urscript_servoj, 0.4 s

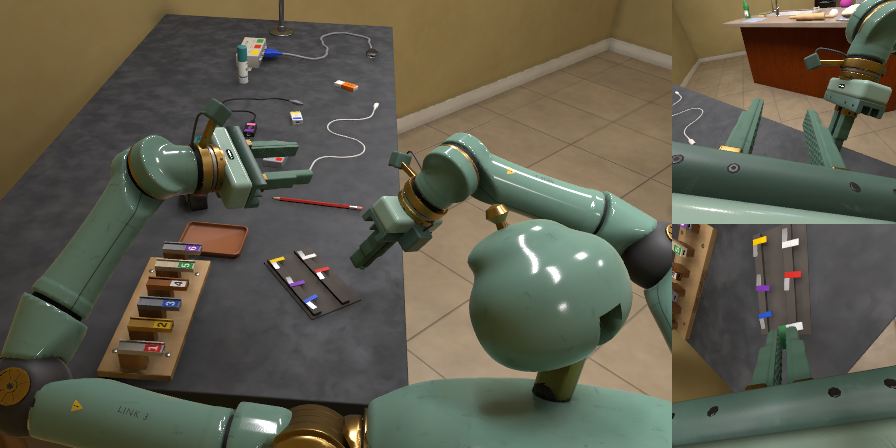R joints 134 -4 -76 77 -102 85 21, 551 197 84, 6 56 -83, 65 -65 -39, 7. L joints -3 94 64 108 -49 58 -71, 579 303 223, 55 -82 -18, -82 -48 -32, 44. Torso joints 32. Camera -227 207 685, 82 3 -57, 7 -100 4
servoj([2.3428, -0.0717, -1.3271, 1.3504, -1.7871, 1.4794, 0.3635]) # right
rq_move(239) # right
servoj([-0.0559, 1.6384, 1.1118, 1.8882, -0.8562, 1.0094, -1.2393]) # left
rq_move(154) # left
set_torso([0.032])

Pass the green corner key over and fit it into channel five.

servoj([2.1898, -0.0044, -1.1794, 1.4467, -1.7552, 1.3058, 0.4771]) # right
rq_move(245) # right
servoj([-0.0035, 1.6123, 1.1321, 1.9417, -0.9322, 1.1077, -1.1912]) # left
